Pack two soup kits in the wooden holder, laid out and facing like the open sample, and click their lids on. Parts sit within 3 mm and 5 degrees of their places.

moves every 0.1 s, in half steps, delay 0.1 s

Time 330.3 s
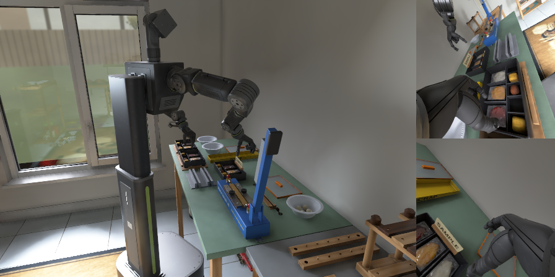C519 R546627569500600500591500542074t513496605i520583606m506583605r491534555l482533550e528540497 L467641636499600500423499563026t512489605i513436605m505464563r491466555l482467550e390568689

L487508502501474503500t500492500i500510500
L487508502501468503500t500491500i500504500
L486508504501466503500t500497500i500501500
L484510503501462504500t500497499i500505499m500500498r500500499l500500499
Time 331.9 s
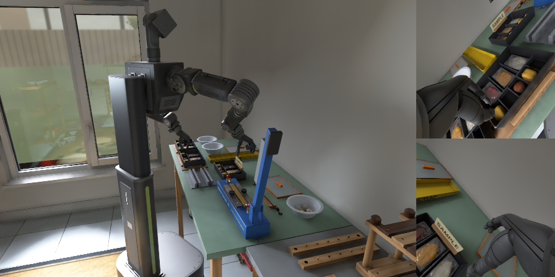C519 R546627569500600500591500542074t513496605i520583606m506583605r491534555l482533550e528540497 L460646638489599499401489491005t513474604i513448605m505464563r491466555l482467550e376582676

L493532502501486503500
L494534500500492500500e526518492
L496528501
L496522501
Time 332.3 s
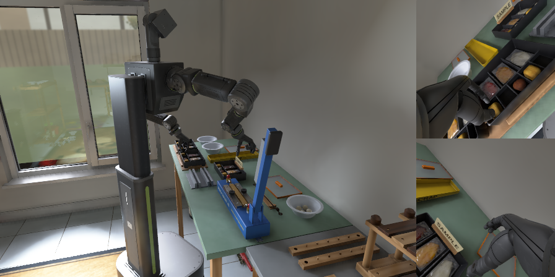C519 R546627569500600500591500542074t513496605i520583606m506583605r491534555l482533550e528540497 L459650638488599498402488483005t513474604i513448606m505464563r491466555l482467550e375585673

L497516501
hold
L500506500500498500500
L502504501
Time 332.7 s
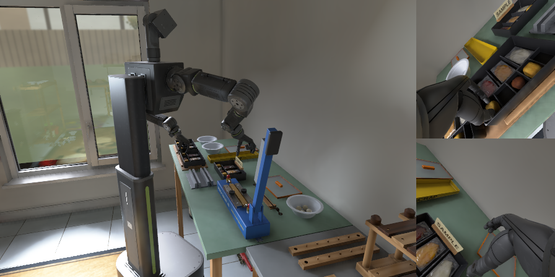C519 R546627569500600500591500542074t513496605i520583606m506583605r491534555l482533550e528540497 L459652638488599498402488483005t513474604i513448606m505464563r491466555l482467550e376585673

L502504501500496500500
L501502503
L499502502500496500500t500499501
L496502501500492500500
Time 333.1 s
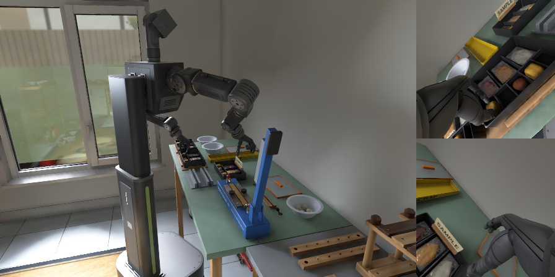C519 R546627569500600500591500542074t513496605i520583606m506583605r491534555l482533550e528540497 L460652638488599498403488481006t513474604i513448606m505464563r491466555l482467550e376586673

L494502500500486500500
L492504499500482500500
L492504499500482500500
hold
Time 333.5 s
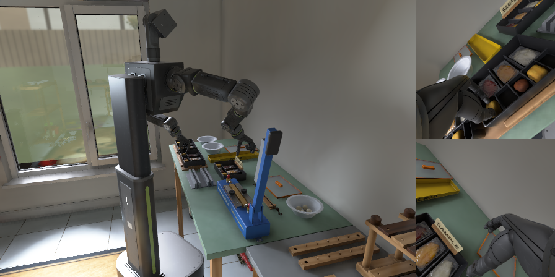C519 R546627569500600500591500542074t513496605i520583606m506583605r491534555l482533550e528540497 L459652638488599497404488474004t513473605i513448606m505464563r491466555l482467550e376587672

hold
L496500499t500501499
L496496499
L496484499
